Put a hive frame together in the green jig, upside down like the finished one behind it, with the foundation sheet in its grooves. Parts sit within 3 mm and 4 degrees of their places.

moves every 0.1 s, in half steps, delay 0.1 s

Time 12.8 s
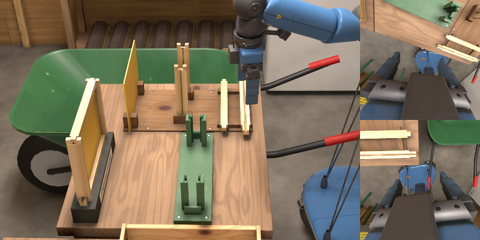C537 R546730655500600500489500599094e618684687 L530709557500600500489500599094e604675576

hold
B502501501
B506503504
B512506507
B518509510
B524512513
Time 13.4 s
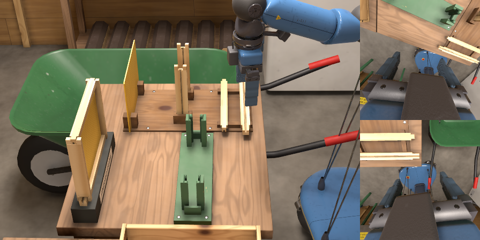C537 R543729652499600500488500599094e616684685 L528708554500600500488500599094e602675574

B528514515
B530516517
B531516518
B530516518
B529515517
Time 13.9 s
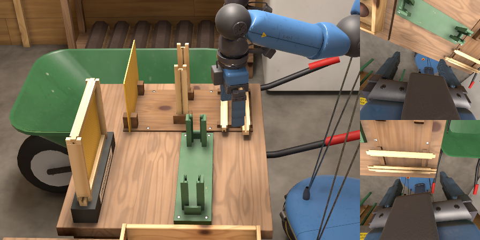C537 R525730631500600500481500598094e595684669 L517709532500600500481500598094e590675557

B528515516
B525513514
B521511512
B516508509
B510505506
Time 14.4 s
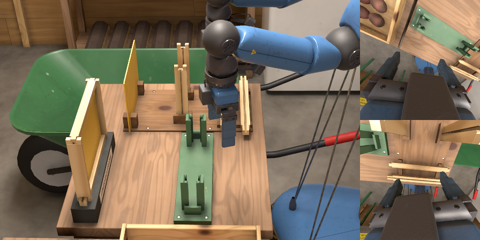C537 R514730617500600500476500597094e583684659 L511710518500600500476500597094e583675547

hold
hold
hold
hold
hold
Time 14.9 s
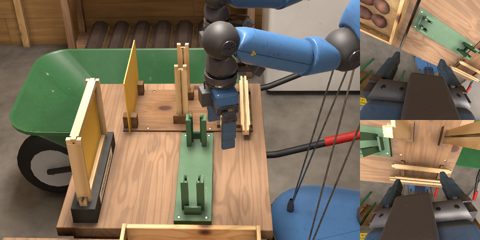C537 R514730616500600500475500597094e581684657 L512709517500600500476500597094e582675545

hold
hold
hold
hold
hold
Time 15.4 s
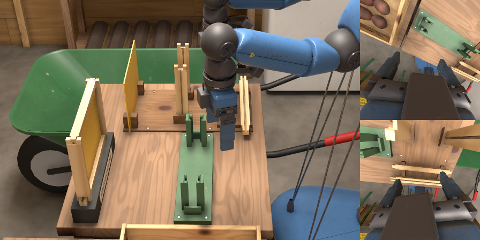C537 R513730615500600500475500597094e581684657 L511709516500600500476500597094e582675545

R502502501 L502502501
R500516500e500516500 L500516500e500516500
R498534499e500534500 L498534499e500534500
R500542500e500542500 L498542499e500542500
R500538500e500540500 L500538500e500540500
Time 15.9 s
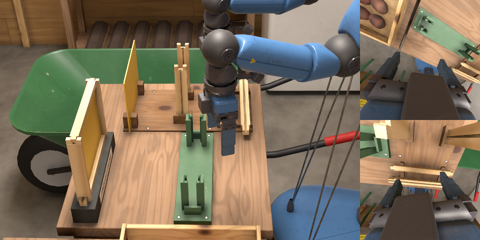C537 R514735615500600500475500597094e581688657 L511715516500600500476500597094e582678545

R500526500e500532500 L502526501e500530500
hold
hold
hold
hold
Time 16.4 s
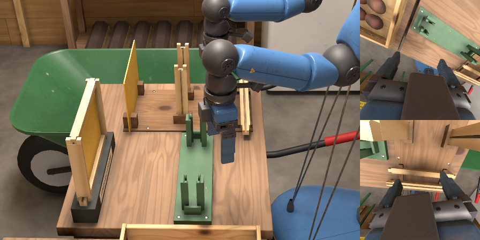C537 R514740615500600500475500597094e581694657 L511719516500600500476500597094e582685545

hold
R504498516499488502466 L493506515500508500460
R507492533498476506500 L489510534500518500460
R503486559495458511500 L488516561500530500460
R492482579491442514500 L487522584500542500500
R474480586491436516500 L494526594500548500473
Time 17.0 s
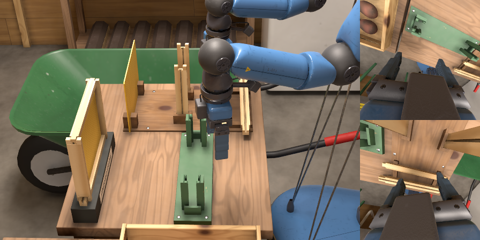C537 R514738625494600496452501588065e589696663 L509722526500600500493500600072e582686550

R451480583490438514500 L504530597500550500500
R432482573491446510500 L512532598500552500500
R419486561491454510500 L521532596502552501500
R414488555491458508500 L528530594502550501500
R414486555492460506500 L530530593500550500500
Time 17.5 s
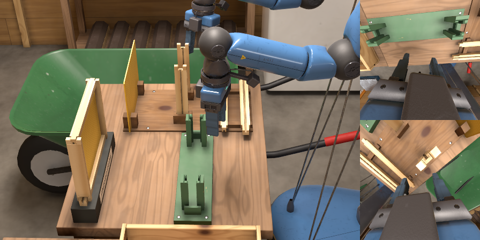C537 R499733644489598482417501556060e583695664 L511730551500600500537500593052e588689558

R416484556492460506500 L532528593500550500500
R416486556491460503500 L534528594502550501500
R419488553491462503500 L534530594502550501500
R424486550491466503500 L531530595500550500500
R443490537493474502500 L532530593500550500500
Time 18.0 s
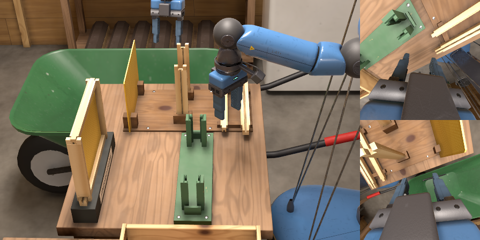C537 R476730659494595470402501520060e557687670 L520738577500600499577500564052e598693565

R461492524498482501500 L533530592502550499500
R482496511499492502500 L534530594502550499500
L534528594502548501500
L531526589502548501500
L529524582500544500500
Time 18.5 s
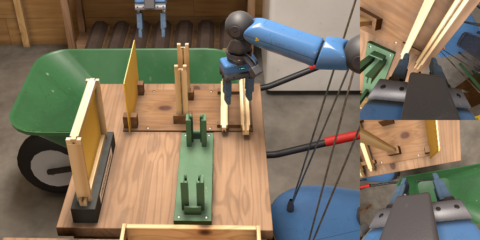C537 R466728665498594466400500506060e546681674 L529747603500600500598500521052e602693571

L521524563500532500500
L512522537502520501500
L504512516
hold
L501498498500500500500
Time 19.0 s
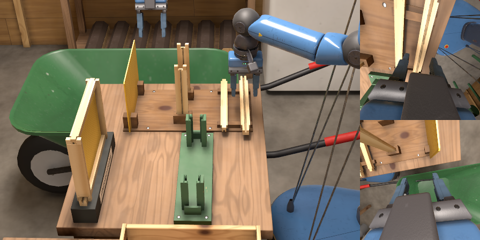C537 R466728665498594466400500506060e546681674 L534753618500600500600500494052e602693575

hold
L500502500
L500520500
L500536500
L500542500
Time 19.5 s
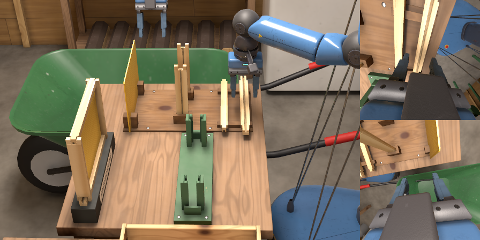C537 R466728665498594466400500506060e546681674 L534756618500600500600500494052e601693575

L500540500
L500524500
hold
hold
L502498501500500500460
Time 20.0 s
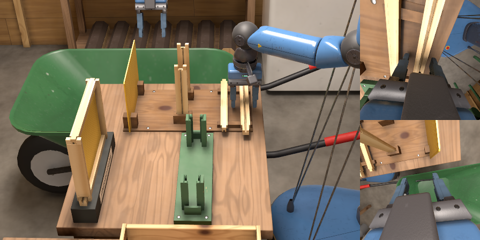C537 R466728665498594466400500506060e546681674 L534762618500600500600500494052e601692575

L502500501500500500460
L500500500500500500460
L501500498500500500460
L500498500500500500472
hold
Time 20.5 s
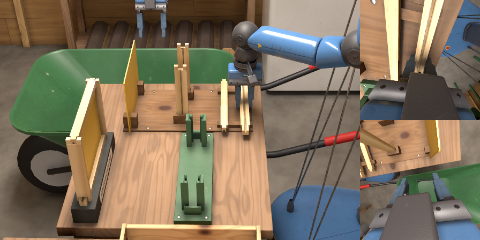C537 R466728665498594466400500506060e546681674 L534762618500600500600500494025e601692575

L500496500
L499480498
L499462491
L491450468
L481444440
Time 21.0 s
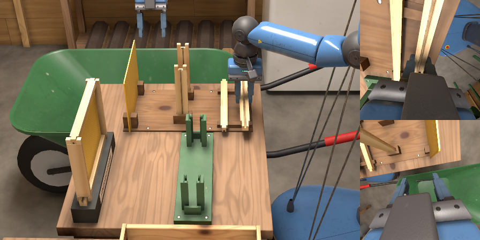C537 R466728665498594466400500506060e546681674 L534757616500600500600500494025e602693575

L473450418
L470460407
L467462402
L467464402
L467464402
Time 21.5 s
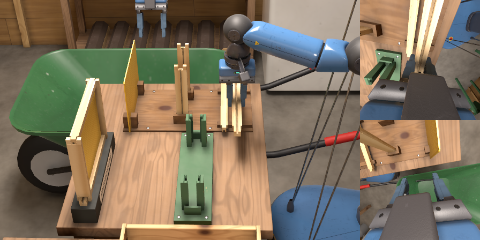C537 R466728665498594466400500506060e546681674 L525743589500600500600500494025e601693568

L463466403
L458470404
L452476404
L445484408
L437492412
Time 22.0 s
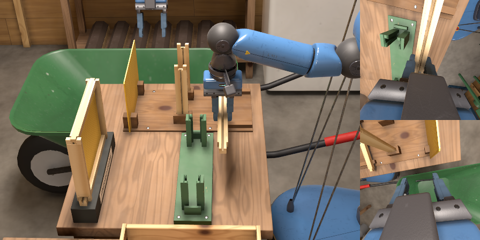C537 R466728665498594466400500506060e546681674 L514736565500600500600500494025e594691563

L431498418
L430504426
L447510446
L466514469
R502498501 L483510487
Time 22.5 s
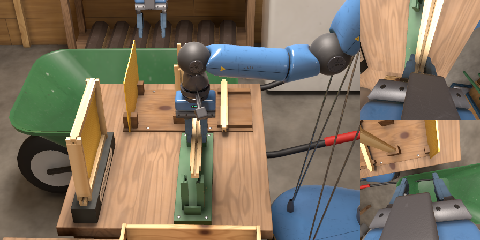C537 R466728665498594466400500506060e546681673 L497738545500600500600500494025e576683555

hold
hold
hold
L502506501
L504514501
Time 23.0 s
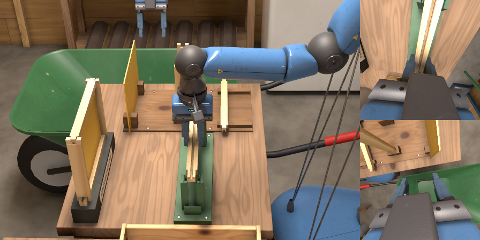C537 R467728665498594466400500506060e546681674 L496738545500600500600500494025e575683555

L503520503
L501526502
L500542500
L500558500
L500560500
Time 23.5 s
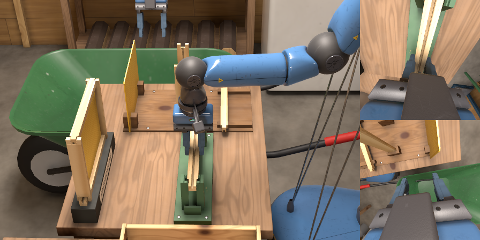C537 R467728665498594466400500506060e546681674 L496747545500600500600500494025e576683555

L500554500
L500544500
L500534500
L500526500
L502522501
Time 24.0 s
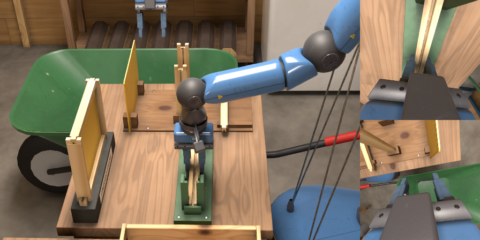C537 R466728665498594466400500506060e546681674 L496761545500600500600500494025e573681555

L502512501
L500504500
hold
hold
L501504498500500500523
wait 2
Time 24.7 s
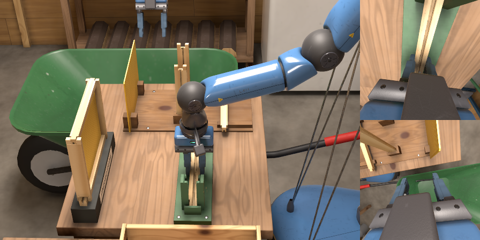C537 R467728665498594466400500506060e546681674 L497763545500600500600500494025e572681555

hold
hold
L500500500
L502496501
L501482502
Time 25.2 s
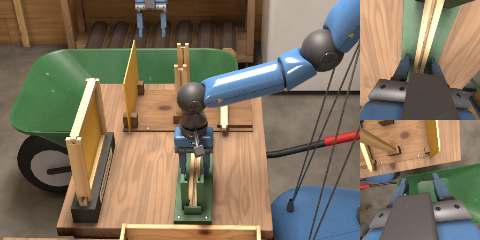C537 R466728665498594466400500506060e546681674 L496763545500600500600500494048e572681555

L500460506500500500512
L497438522502500499500
L497420543504500499500
L497412558506500500500
L497414564506500500500
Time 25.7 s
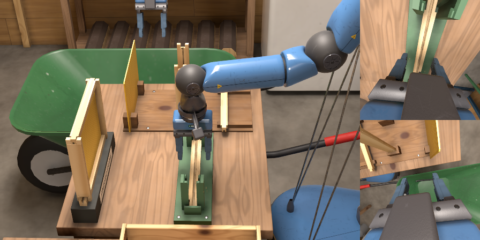C537 R466728665498594466400500506060e546681674 L496750550500600501600500494060e575683557

L497416566507500498500
L496416568509500499500
L495420572509500499500
L495426578509500499500
L492436588511500499500
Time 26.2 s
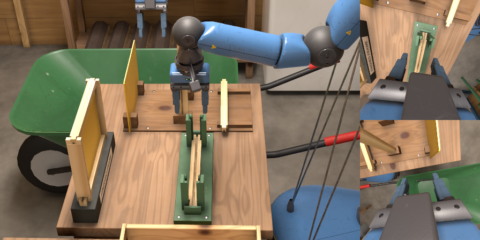C537 R466728665498594466400500506060e546681674 L495724571500600509600500494060e572681564

L494448596511500499500
L494464603511500499500
L493478605513500498500
L492488608513500498500
L492494608513500500500
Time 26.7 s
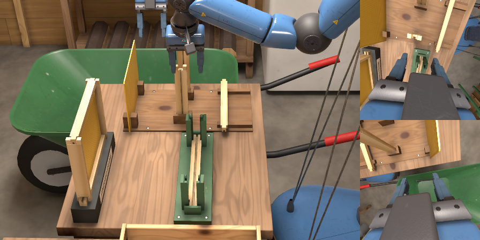C537 R466728665498594466400500506060e546681674 L493714596501598518600500495060e568677571

L492498608513500500500
L492498608513500500500
L494498607513500500500
L494500601512500502500
L494504575510500501500
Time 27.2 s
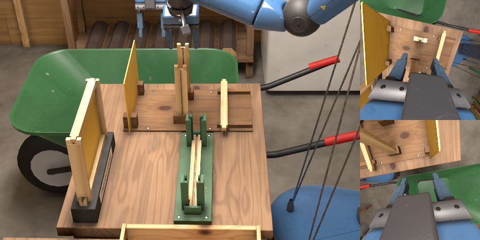C537 R466728665498594466400500506060e546681673 L491713626503596529600499494060e564671583

L497508545
L498506520504500501500
hold
hold
L501500498
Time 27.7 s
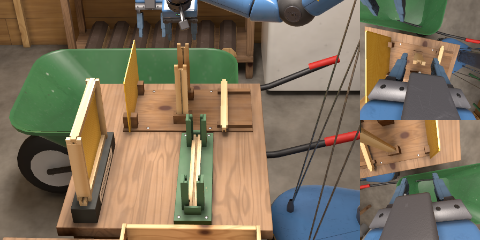C537 R466728665498594466400500506060e546681674 L490714638502594534600500494060e562668587

L500502500
L500514500500498500500
L500528500
L502546499
L501558498
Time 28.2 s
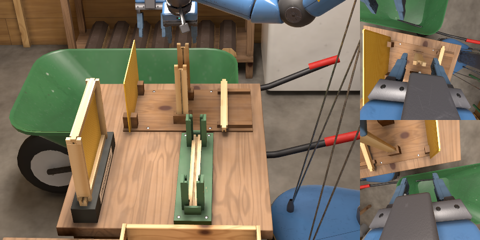C537 R466728665498594466400500506060e546681674 L490718638502594534600500495060e562668587

L500564500
L500562500
L502550501
L500534500500500500460
L500516500500500500460
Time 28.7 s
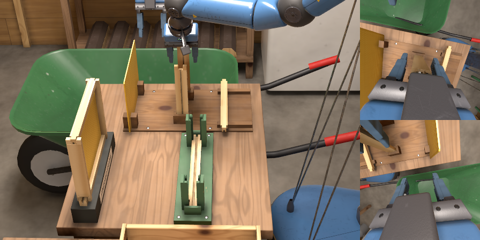C537 R466728665498594466400500506060e546681674 L490735638502594534600500495060e562668587

L500504500499500502460
hold
L501498498500500500460
L500498500500500500461
L500496500
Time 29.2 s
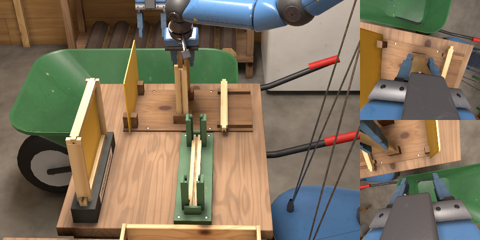C537 R467728665498594466400500506060e546681674 L490736638502594534600500495038e562668587

L500482500
L501462498
L503438497500496500500
L507424490500492500500
L519428466501476498500
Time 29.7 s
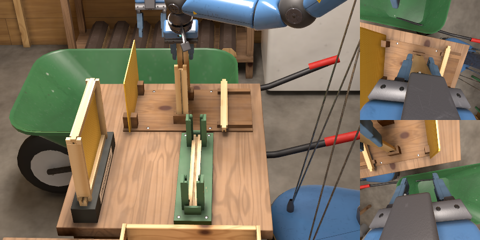C537 R466728665498594466400500506060e546681674 L490726637500594534600501497038e564671586

L531438440501458498500
L538448424500446500500
L543454415500440500500
L544458411501438498500
L542460410501438498500
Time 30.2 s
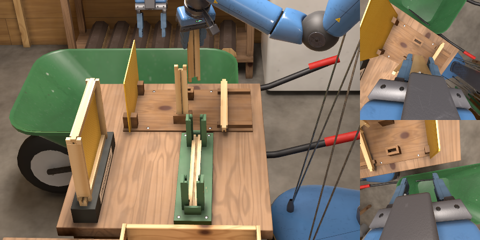C537 R466728665498594466400500506060e546681674 L498711621487594532593501536038e577682578

L538462409501436498500
L534466404499432498500
L523472396498426499500
L512482391500424500500
L499492387500420500500
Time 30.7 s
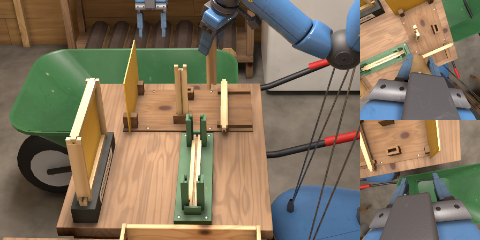C537 R466728665498594466400500506060e546681674 L508701595471594518554500584038e590690569

L489500386498420499500
L480508387498420499500
L475512390500420500500
L473512389500420500500
L475514390498422499500
